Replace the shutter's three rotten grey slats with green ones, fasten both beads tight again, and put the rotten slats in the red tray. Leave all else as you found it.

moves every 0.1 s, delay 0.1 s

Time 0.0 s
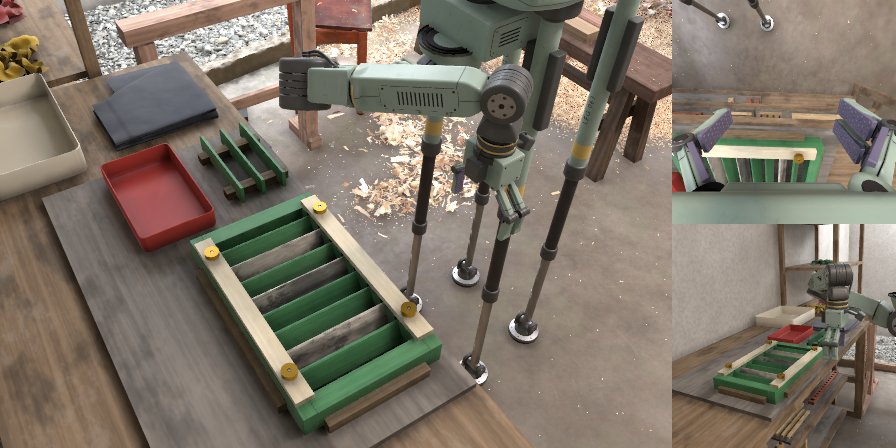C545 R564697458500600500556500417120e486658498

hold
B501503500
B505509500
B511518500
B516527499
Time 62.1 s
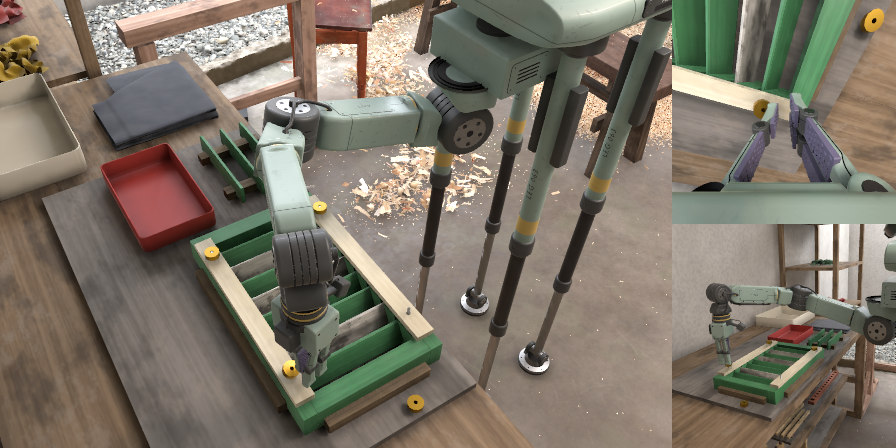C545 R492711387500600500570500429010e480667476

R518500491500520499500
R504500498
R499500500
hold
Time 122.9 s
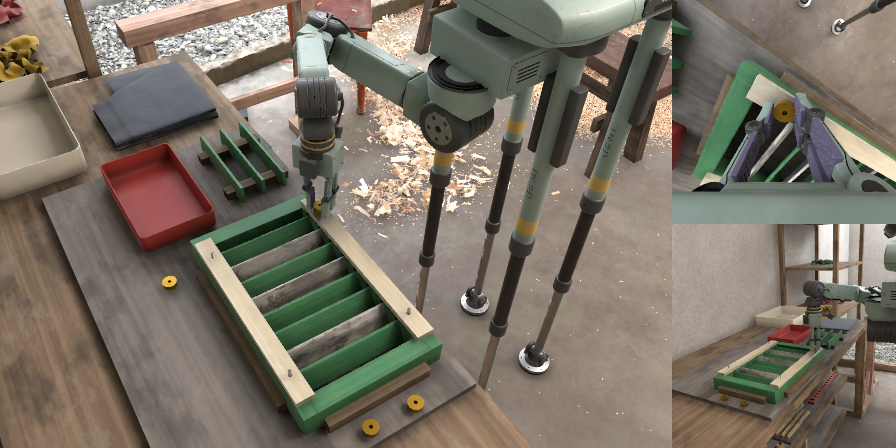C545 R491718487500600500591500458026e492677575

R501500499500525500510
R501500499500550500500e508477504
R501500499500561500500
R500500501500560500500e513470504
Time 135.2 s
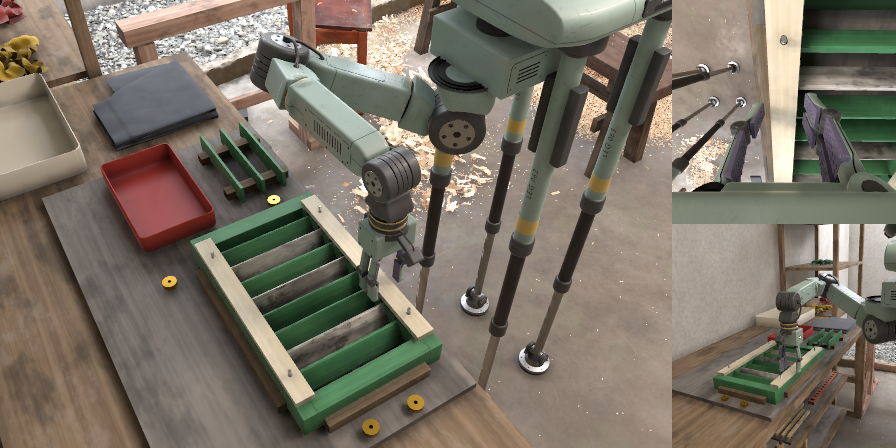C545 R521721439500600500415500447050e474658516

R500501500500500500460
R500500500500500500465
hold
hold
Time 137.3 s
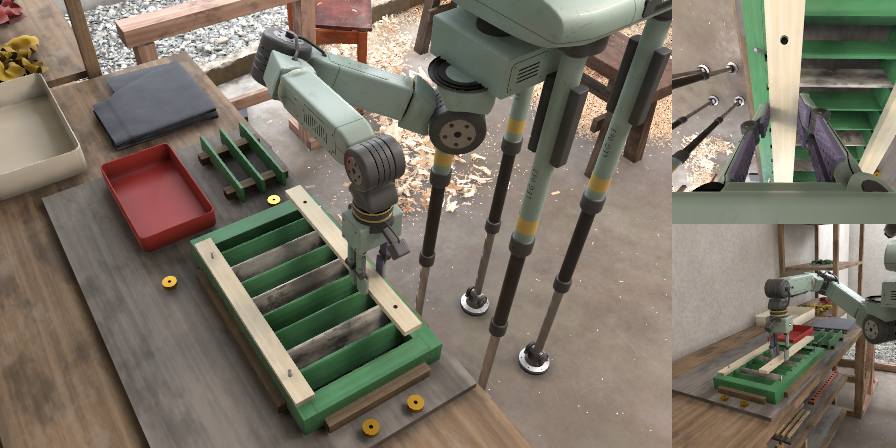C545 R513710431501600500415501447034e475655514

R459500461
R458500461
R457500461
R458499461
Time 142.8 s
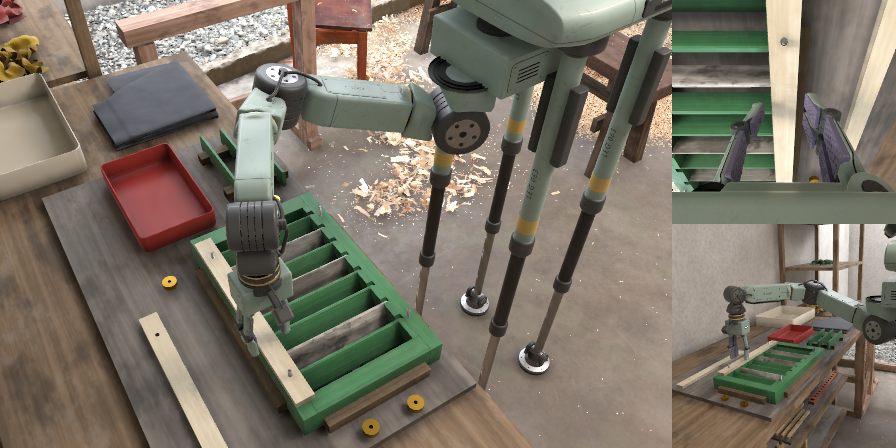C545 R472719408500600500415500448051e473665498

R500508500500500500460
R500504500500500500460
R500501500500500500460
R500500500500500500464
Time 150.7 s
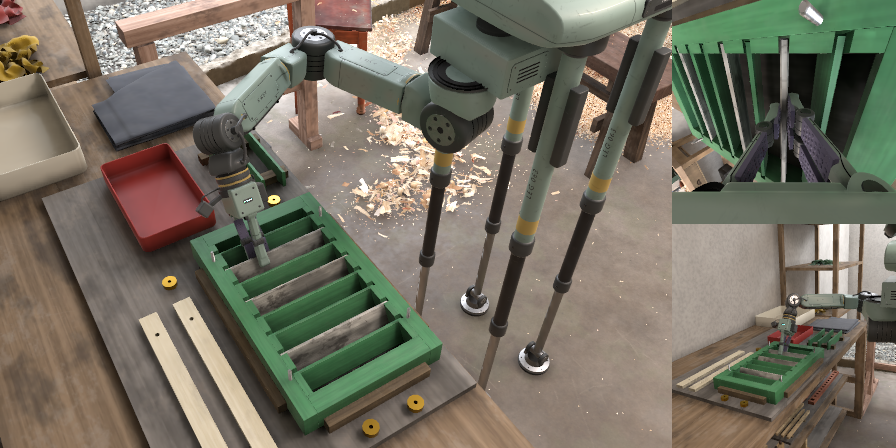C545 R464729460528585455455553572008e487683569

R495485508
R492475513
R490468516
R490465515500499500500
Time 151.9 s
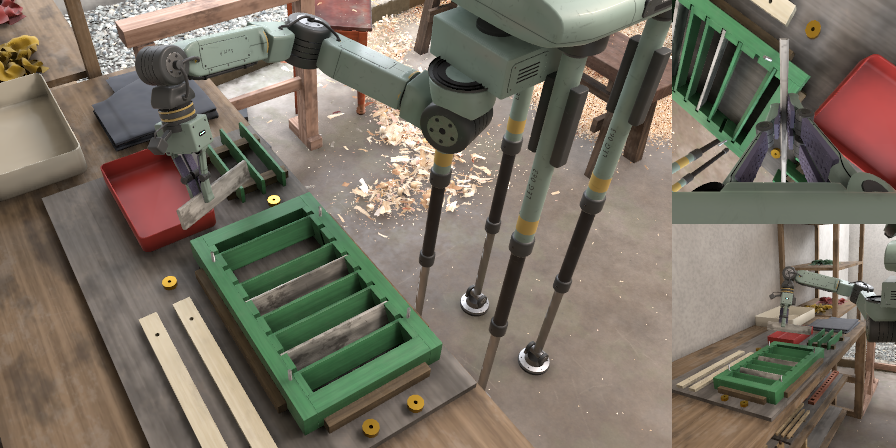C545 R434705480518594472409527532007e483672562

R454502523506466515500e490489478
R453503523507465514500e493484478
R453505524508465513500e491488476
R456510523509466511500e490496476
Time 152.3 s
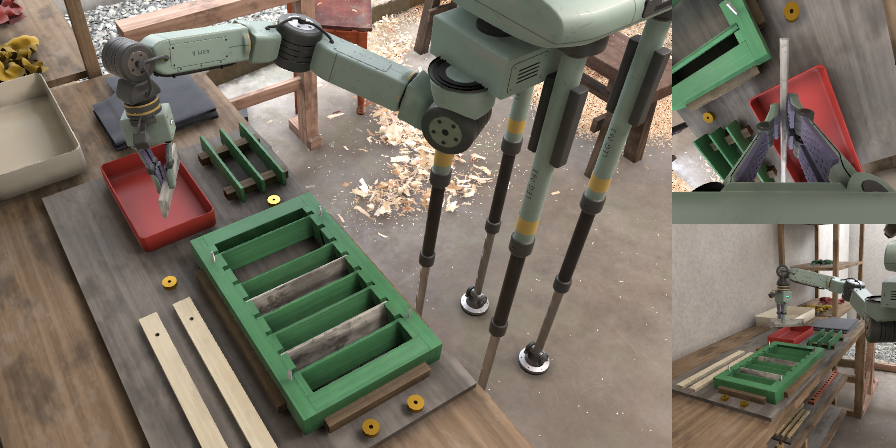C545 R415705490509599487402507483007e479668552

R461515520509470508500e491502478
R472519514507479506500e494503486
R485519507504489504500e497506496
R494512503
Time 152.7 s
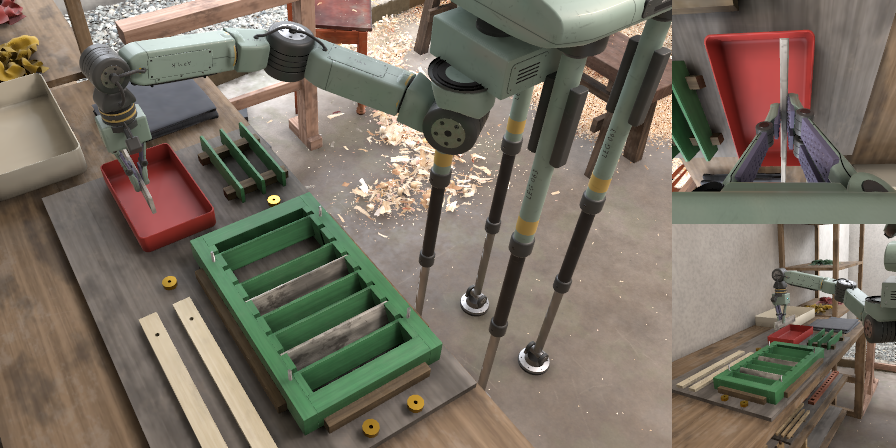C545 R401712497502600499414501450007e476667543

hold
R499501501500499500500
hold
R500500500
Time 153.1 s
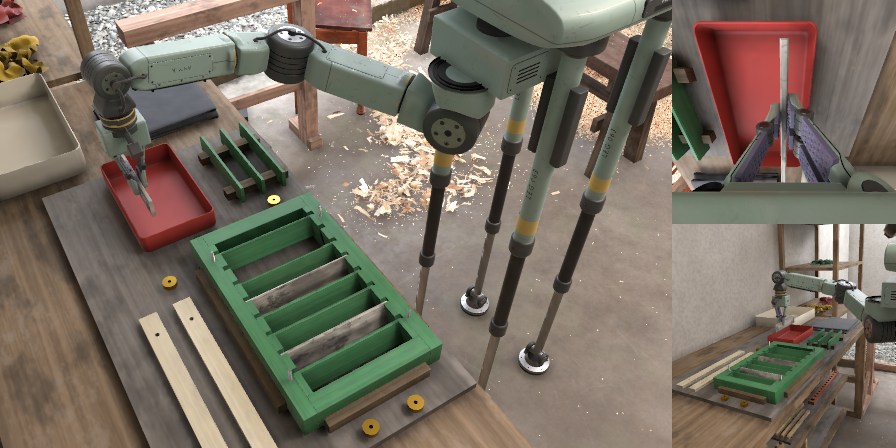C545 R400714497501600500415500447007e475669543

hold
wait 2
R500511500
R500522500
R499530500500501501500
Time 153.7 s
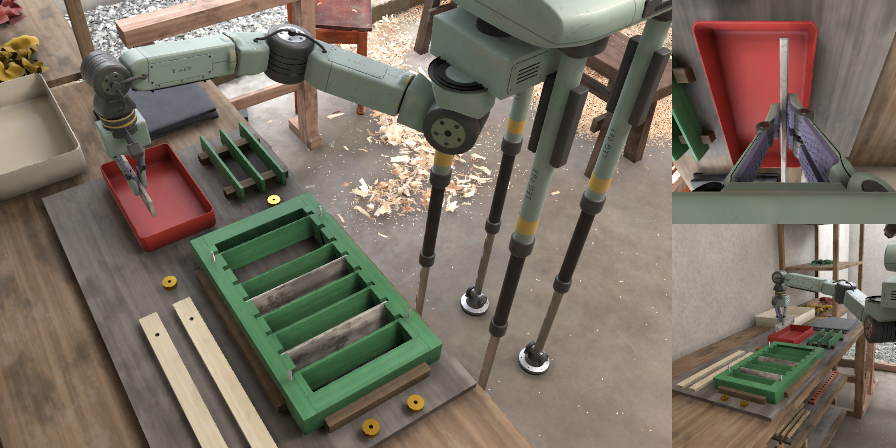C545 R400715497501600500415500447007e475670543

R500531500
R500526500
R500516499
R500506500
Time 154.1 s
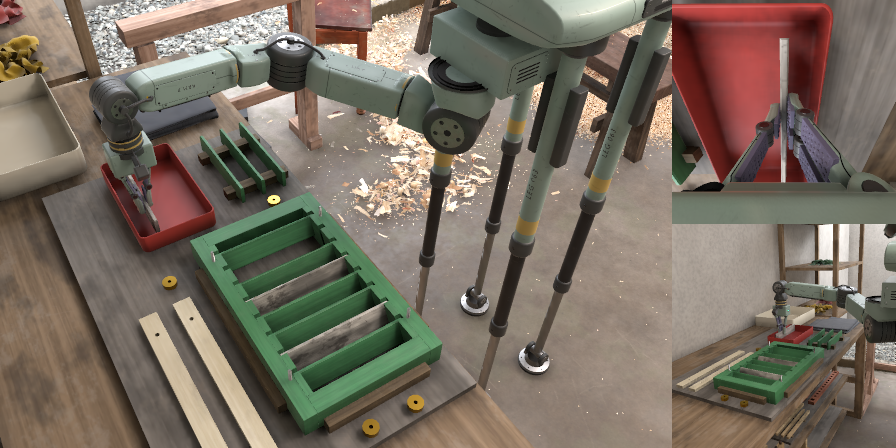C545 R400728497500600500415500448007e475676546

hold
R500501500
hold
R500501500500500500515
hold
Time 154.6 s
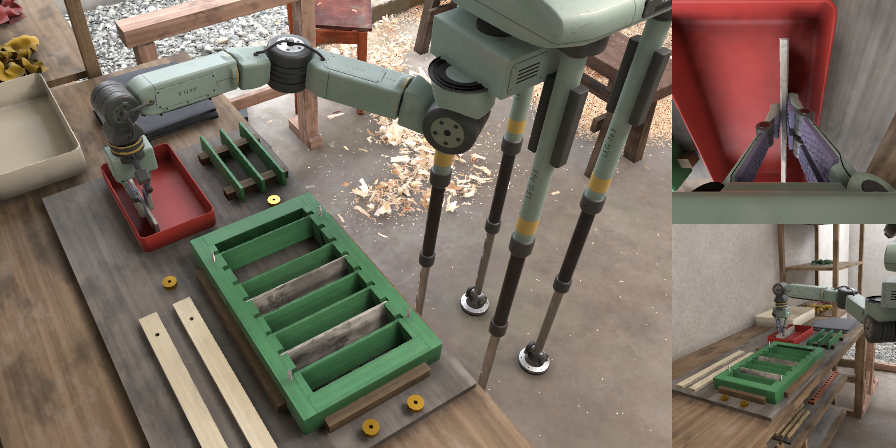C545 R400729497500600500415500448007e475676546

hold
hold
hold
hold
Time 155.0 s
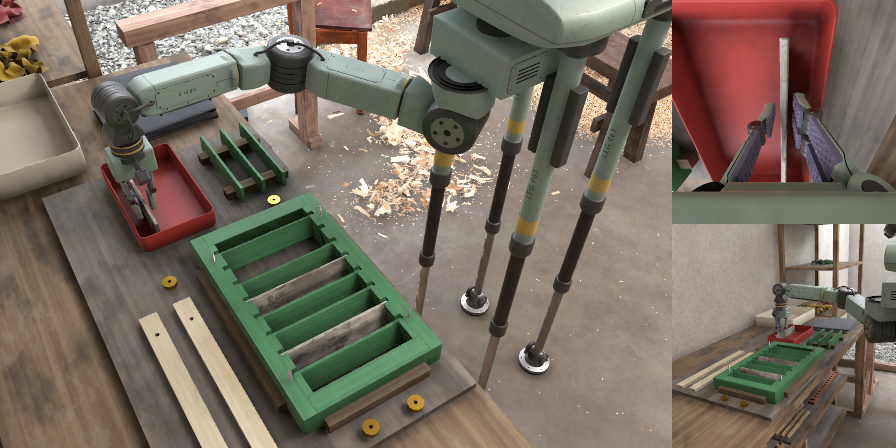C545 R400729497500600500415500448023e475677546

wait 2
R500489500
R501478500
R508475504
R516478510
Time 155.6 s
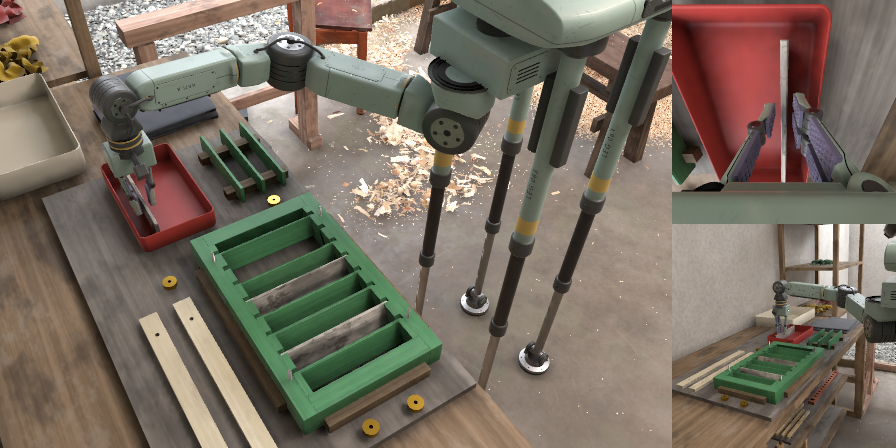C545 R400725497500600500415500448023e475674546

R527485518
R536490523
R541495526
R542498526
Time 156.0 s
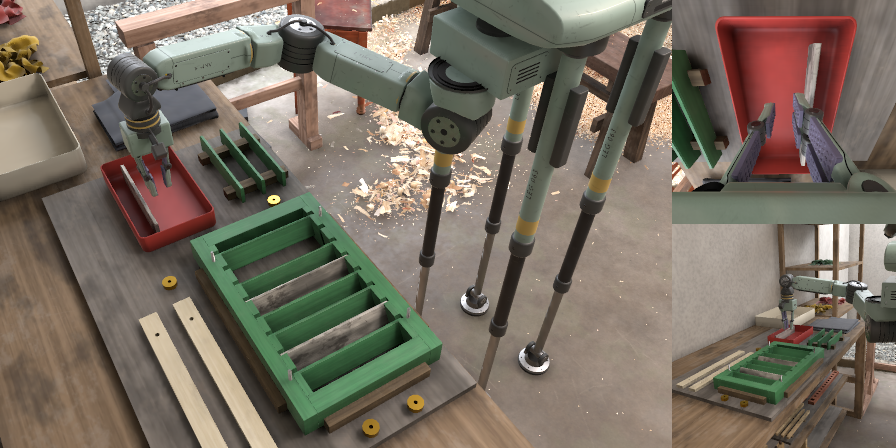C545 R410718504499600500415499448023e482670558

R542500526
R542501526
R540503524
R536505522
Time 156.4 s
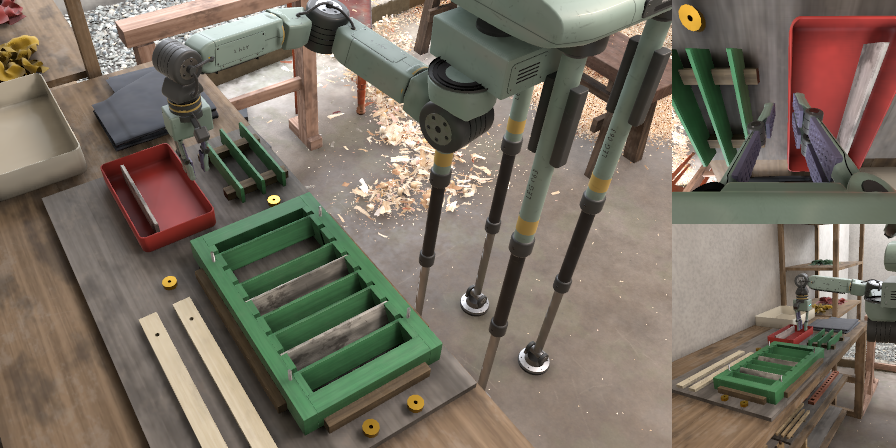C545 R428717515498600500415499448023e495670576

R526507516
R516507510
R507505504
R502502502
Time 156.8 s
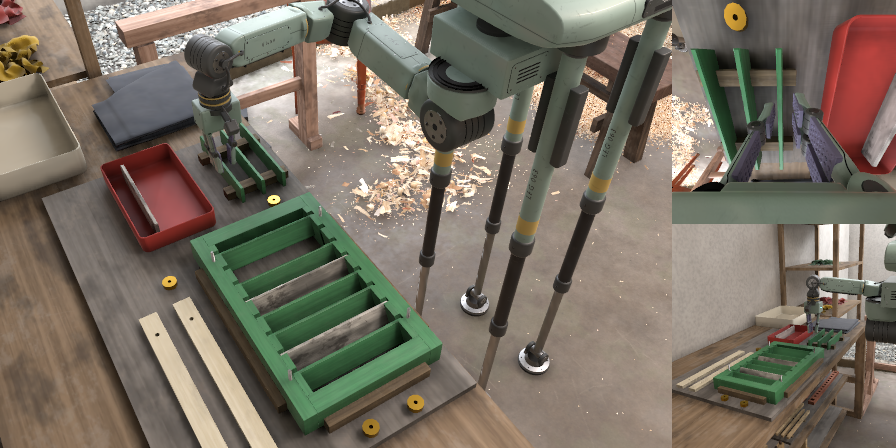C545 R440719522499600500415499448023e504671585

hold
hold
hold
R499510501
R499520502500499499500
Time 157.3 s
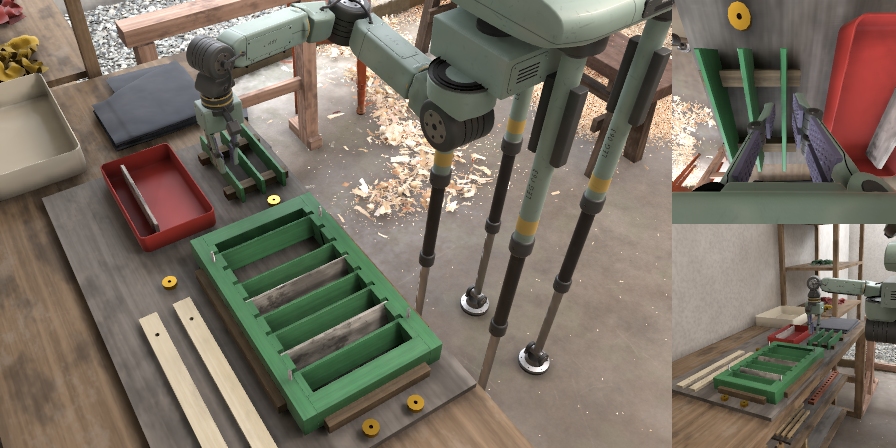C545 R440720523500600500415500448023e505671585

R499523503
R499519502
R499511501
hold
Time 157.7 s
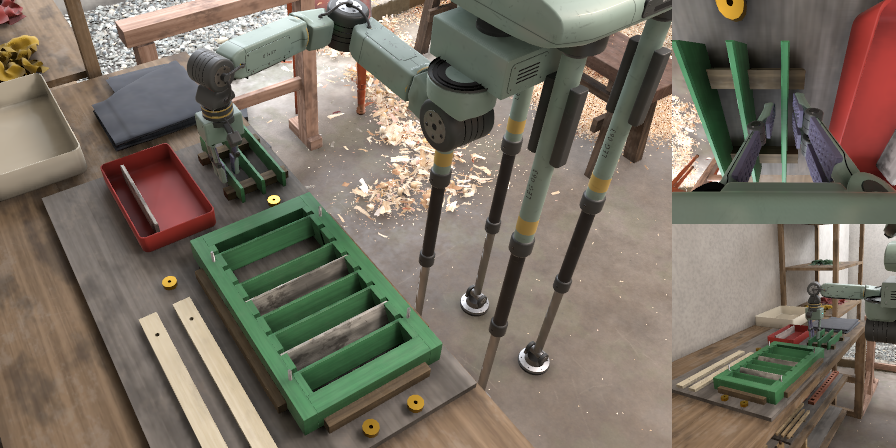C545 R440728524501600500415500447023e505676586

R500500500
R500499500500500500478
hold
R500500500
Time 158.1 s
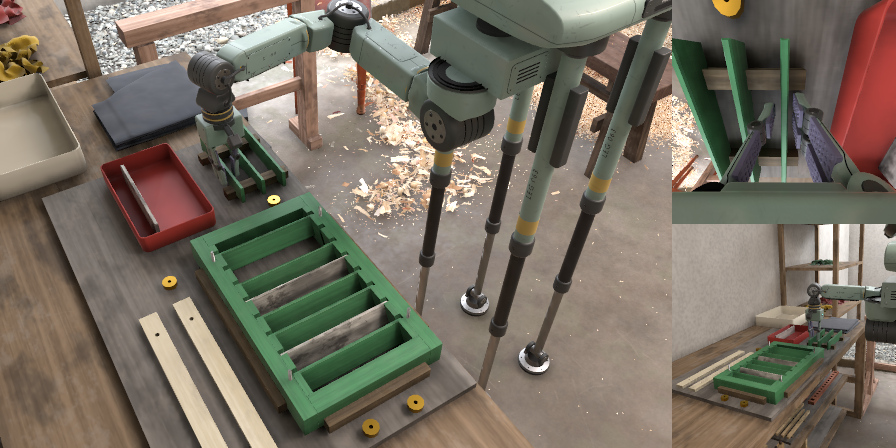C545 R440729524501600500415500447021e505676586

hold
hold
hold
hold
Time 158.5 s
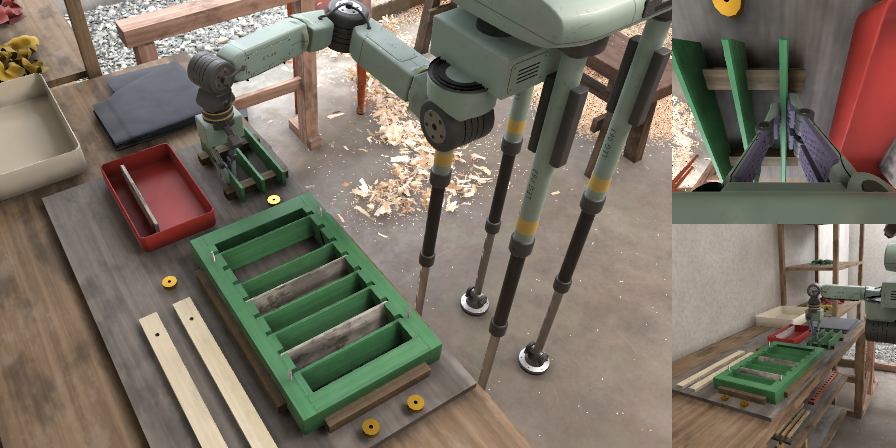C545 R440729524500600500415500447008e505676586

hold
hold
hold
R500489500
R500476499
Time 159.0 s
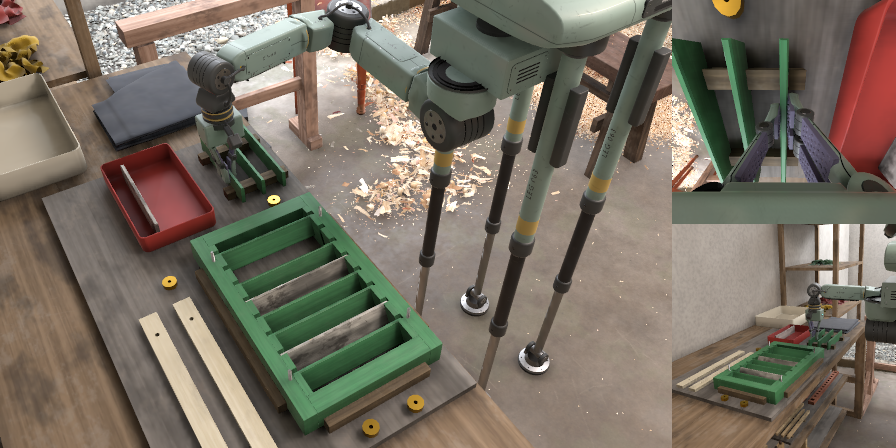C545 R440729524501600500415500447007e505676586

R502462494499504499500
R504454487497510498500
R509458475494520496500
R512469464492529493500
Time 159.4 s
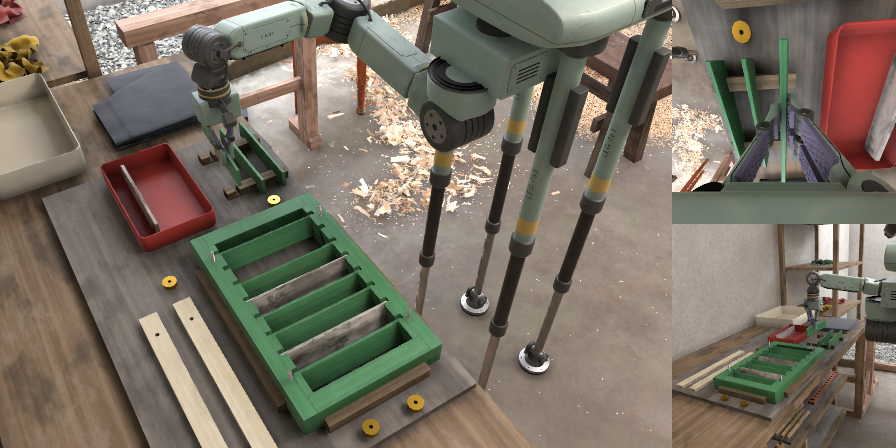C545 R441712520502600496410500457007e504669584

R514482458492533491500
R515491456492534490500
R514497457492534489500
R515499456492535486500
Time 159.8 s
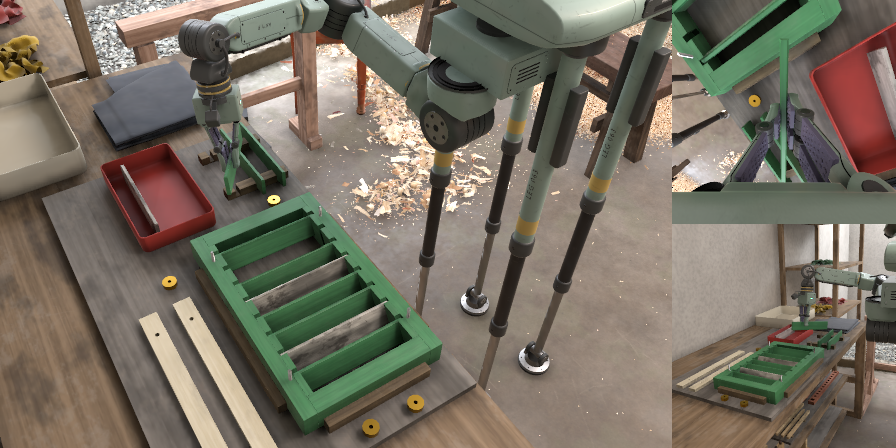C545 R447705502510598482401511503007e501664579

R515500456493534485500
R514501456494533484500
R515503456495533483500
R515507457496531482500
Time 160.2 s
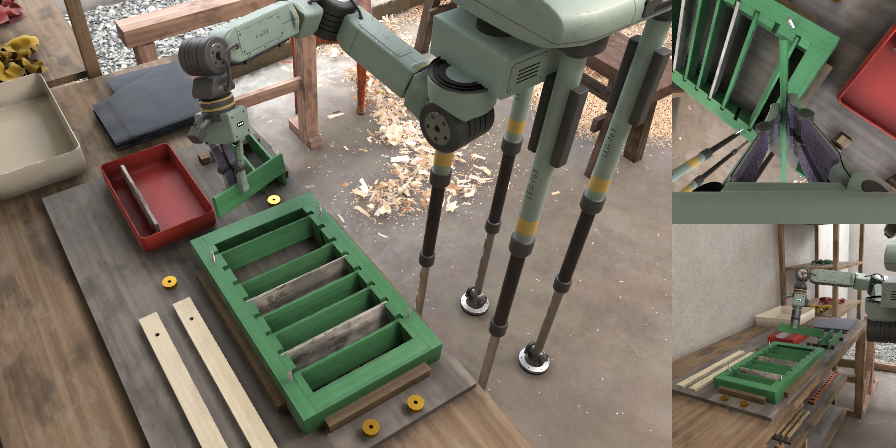C545 R453705485518593468415531543007e497663575

R513513460496528483500
R510520468497523485500
R506522480498514490500
R502520493499506496500
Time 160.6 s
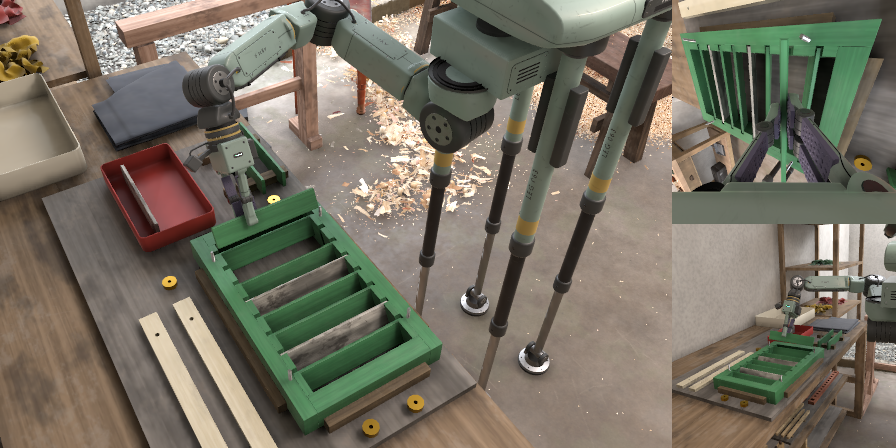C545 R459711468525585454452552571007e493663572

R501513499
hold
R500501500
hold
hold
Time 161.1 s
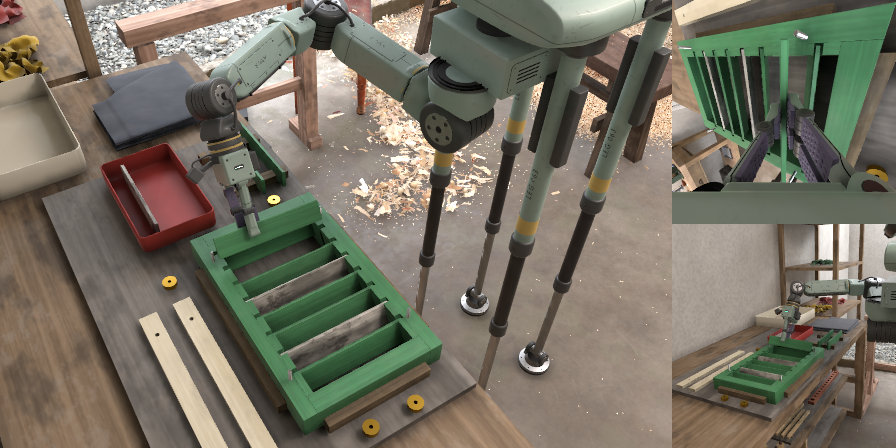C545 R460716467525585453455553572007e492666572

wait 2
R500503498
R501507497
R502508496
R503507497500499501500
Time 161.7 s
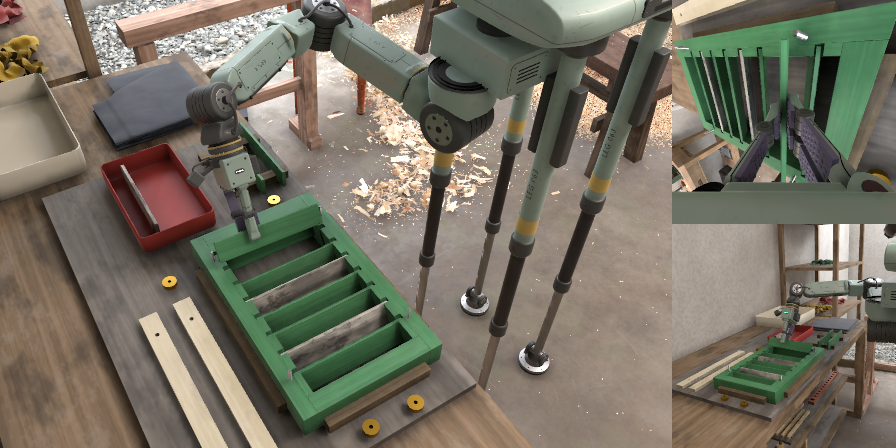C545 R460718466525585453455553572007e492667571

R503505499
R502504500500500500500
R501505499501500499500
R501506498501500498500
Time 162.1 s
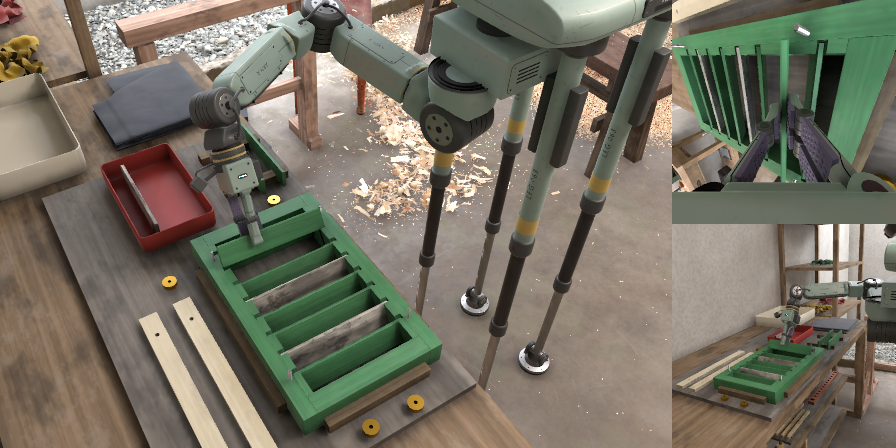C545 R461720465525585453455553572007e492667571

R502508495501499498500
R503511493501499499500
R504515492
R505516492
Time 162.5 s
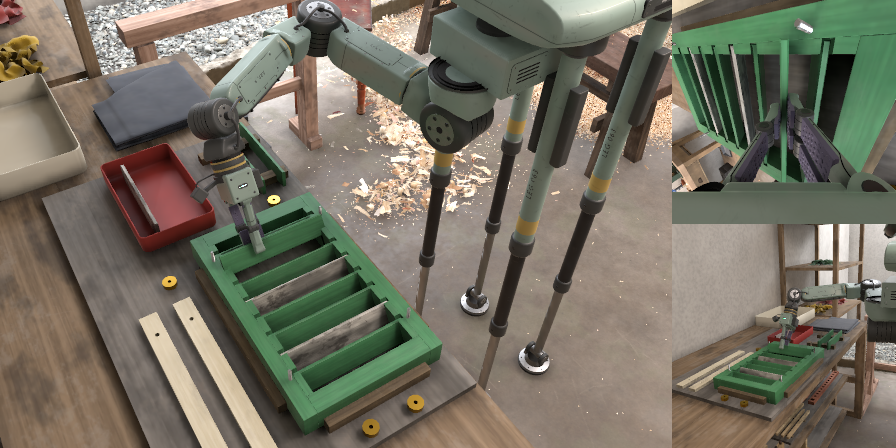C545 R462724463528585455455553572007e490669569

R505514493
R503510495
R501505497
R500502499
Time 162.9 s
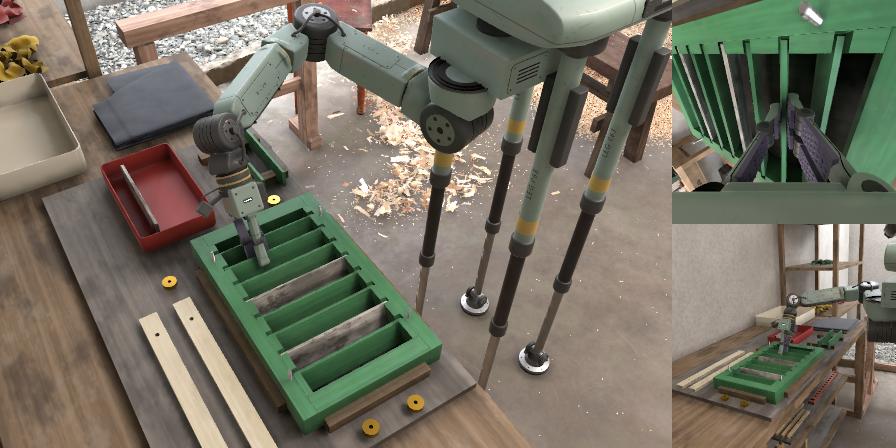C545 R464729460528585455455553572007e488671568

hold
hold
hold
R500500500500500500515
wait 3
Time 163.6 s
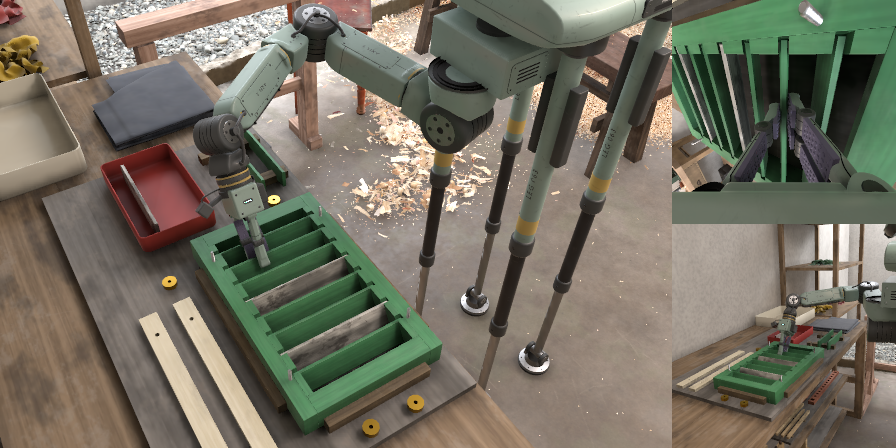C545 R464730460528585455455553572013e488671568

hold
hold
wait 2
R497493504
R495485508
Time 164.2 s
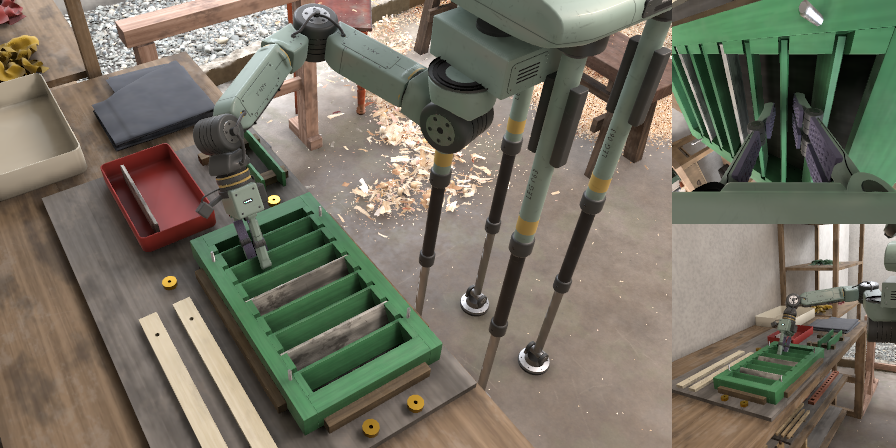C545 R464730460528585455455553572023e488671568

R493477512
R493474511
R499477502
R506483490
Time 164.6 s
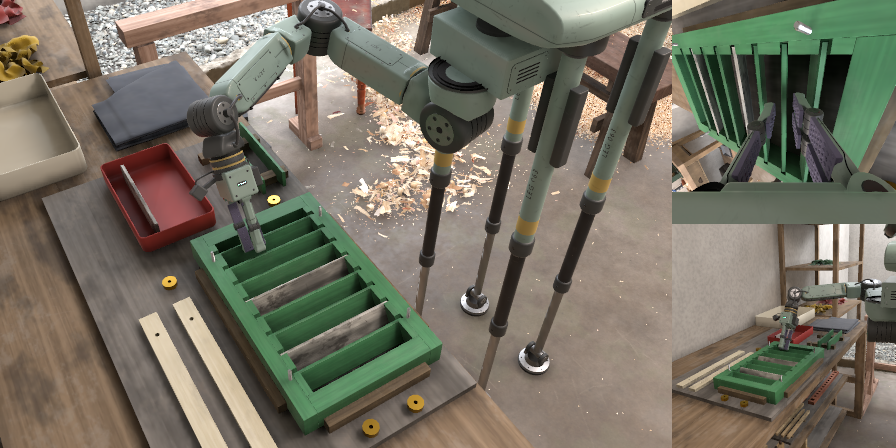C545 R461721464528585455455553572023e490668570

R515491476
R520497467
R521505465
R520511469
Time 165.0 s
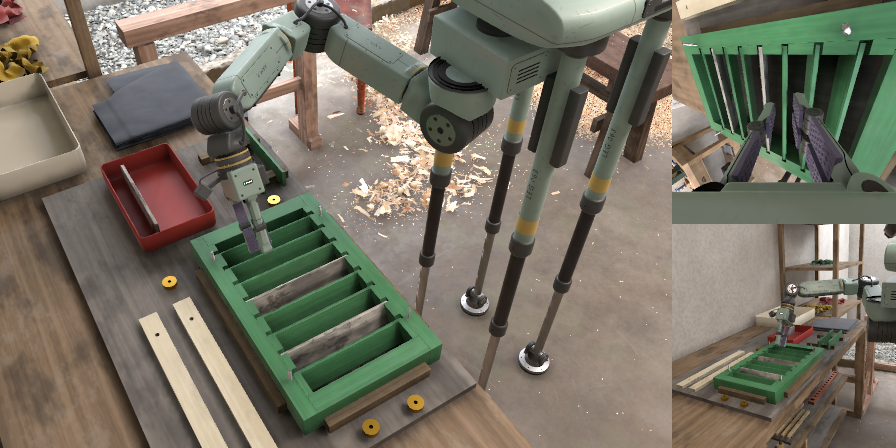C545 R465716457528585455455553572023e488664565

R514514479
R508513488
R503507495
R501503499
